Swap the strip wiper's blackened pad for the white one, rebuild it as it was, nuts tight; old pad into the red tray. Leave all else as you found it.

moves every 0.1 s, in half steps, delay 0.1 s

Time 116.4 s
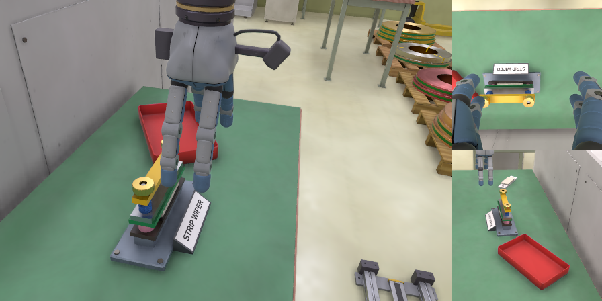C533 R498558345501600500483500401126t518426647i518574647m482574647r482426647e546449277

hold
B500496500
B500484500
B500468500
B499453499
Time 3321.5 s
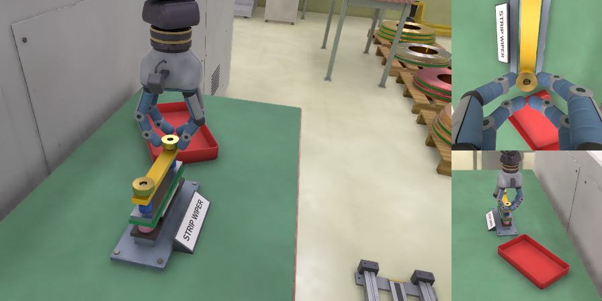C533 R483576380500600500400500491024t519480647i518520647m482510644r482490644e537458325

R484500498502392500500t499505498i501495498m500505501r500495501
R485500492500392500500i501496499
R485498490500392502500t499506498i501494498m500501500r500499500
R488500487500392500500t500510497i501489497m500495498r500505498
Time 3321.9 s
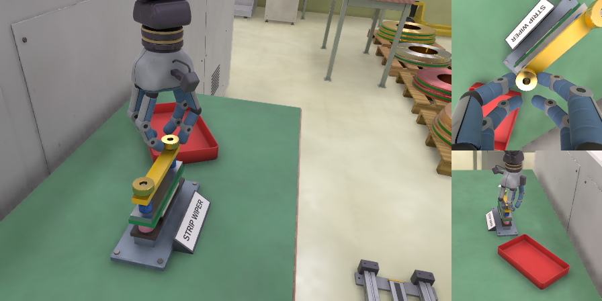C533 R480576379500600500427500432025t519479647i518521647m482515645r482485645e536458325

R490500487502394500500t500513495i501484494m500490496r500510496
R492500485502394500500t500514495i501484494m500490496r500510496
R498498482500392502500t499513495i501485495m500494498r500506498
R500500482500392502500t499512496i501486496m500499500r500501500
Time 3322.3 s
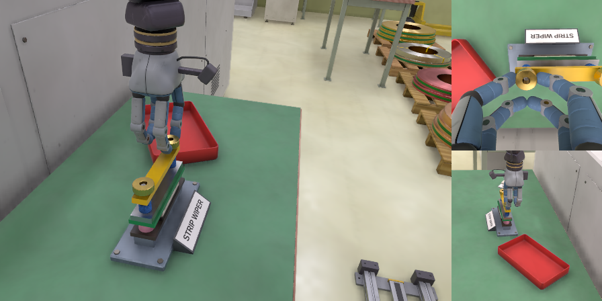C533 R479576376500600500502500400024t520480647i518520646m482507642r482493642e535458324

R498500484500402502500t498511497i502489497m500501501r500499501
R505500487500420500500t499509497i502490497m500502501r500497501
R505500491500446500500t499509497i502491497m500503501r500496501
R504500496500474500500t499507498i502493498m500505502r500495502
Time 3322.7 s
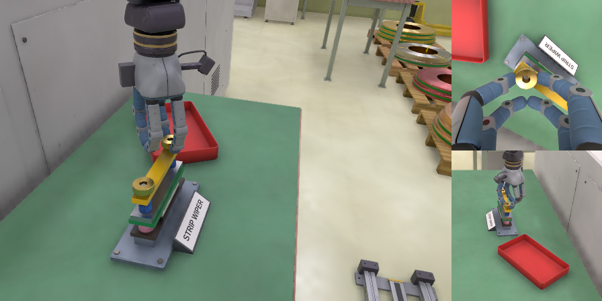C533 R480576373500600500555500417024t519480647i518520647m482508643r482491643e536457322

Rt499506498i502495499m500506502r500495502
Ri502495499
Ri502495498m500502500
R500500500500504500500t500504499i501497499m500499500r500501500
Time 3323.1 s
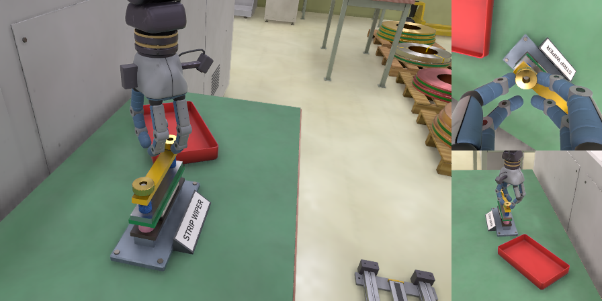C533 R480576373500600500558500419025t518479647i518520647m482514645r482486645e536457322

R500500500500510500500t501500500i500499500
R498500502500522500500t500499500i500501500m500499500r500501500
R496500504500536500500r500499500
R497500508500560500500t500499500i500501500m500501500
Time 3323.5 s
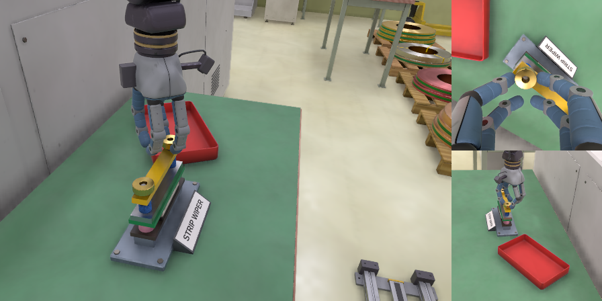C533 R479576374500600500546500411028t518478647i518522647m482513645r482487645e536457322

R497500512500588500500i500502500m500502500r500498500
R500500516498608498500t500496499i500505500m500506500r500494500
R502500518498614500500t500493499i500507500m500512501r500488501
R504500518498616500500i500505500m500512502r500488502
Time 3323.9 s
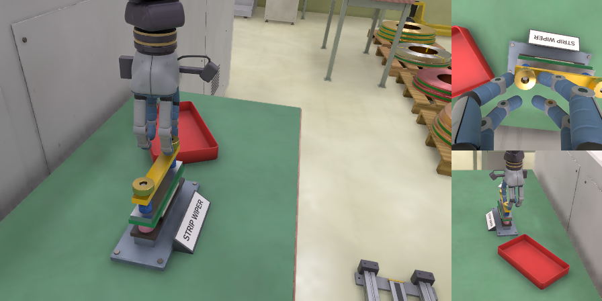C533 R479576377500600500479500402036t519474647i518526647m482518645r482482645e535458324

R508500515500616500500t500498500m500510502
R510502515500616498500r500495501
R514500513500616500500
R515502508498616500500
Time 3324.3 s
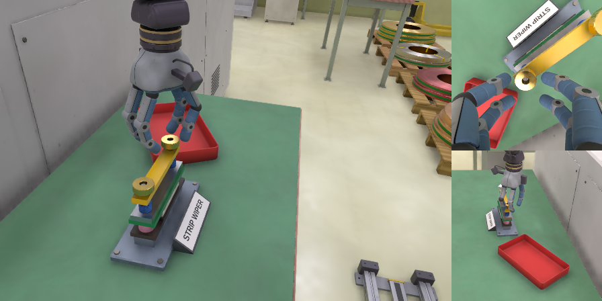C533 R481576380500600500415500448041t519472647i518528647m482527647r482473646e536458326

R517500504498616500500m500501500r500499500
R518502502498616500500
R518500498500616500500
R517500494500616500500
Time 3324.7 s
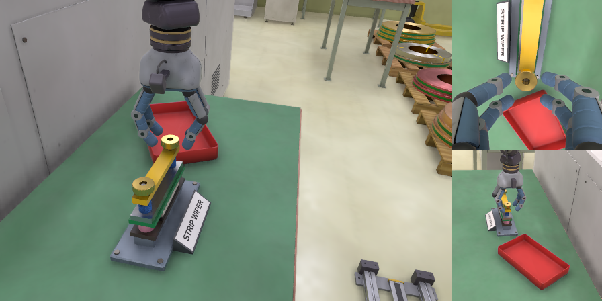C533 R484576380500600500404500526040t519472647i518528647m482528647r482472647e538457325

R515500492498616500500
R513498490498616500500
R511500487498616498500
R506500483498614498500
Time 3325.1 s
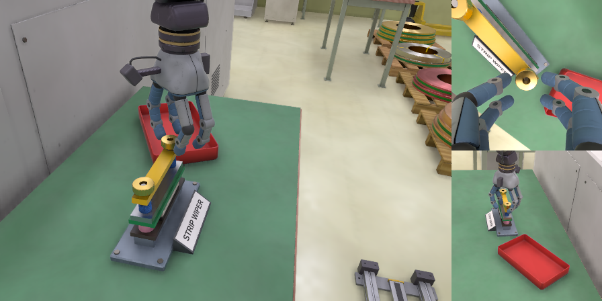C533 R487576378500600500453500588040t519472647i518528647m482528647r482472647e540456324

R504502481500616500500
R500500482500616500500
R498500482500616500500
R494500485498616500500
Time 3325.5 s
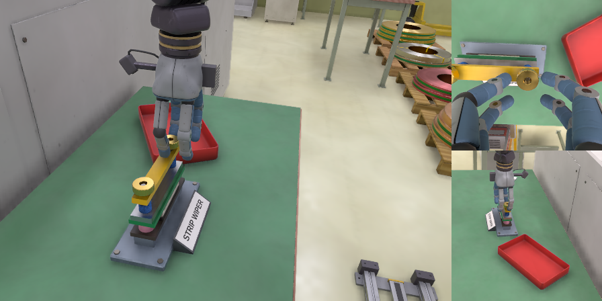C533 R488576375500600500521500598040t519472647i518528647m482528647r482472647e540455322

R490500485498616500500
R486500487498616500500
R485500490500616500500
R483500494500616500500
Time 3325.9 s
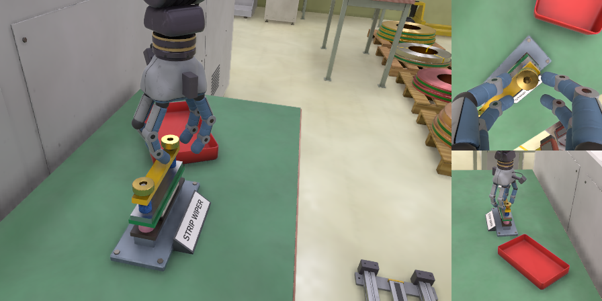C533 R485576372500600500590500543040t519472647i518528647m482528647r482472647e539455321

R482500498498616500500
R482500500498616500500
R484500504498616498500
R488500503498592498500
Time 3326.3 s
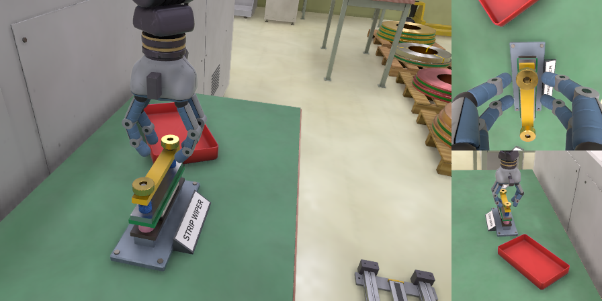C533 R482576372500600500593500464040t519472647i518528647m482528647r482472647e537456321

R492500503500548500500
R498500500
R500500500500502500500
hold
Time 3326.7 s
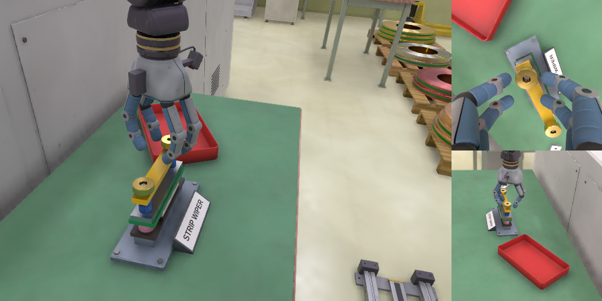C533 R481576372500600500583500445040t519472647i518528647m482528647r482472647e537456321

hold
Rt500504500i500496500m500496500r500503500
Rt500507500i500494500m500495500r500505500
Rt500505500m500495500
Rt500505500i500494500m500495500r500505500
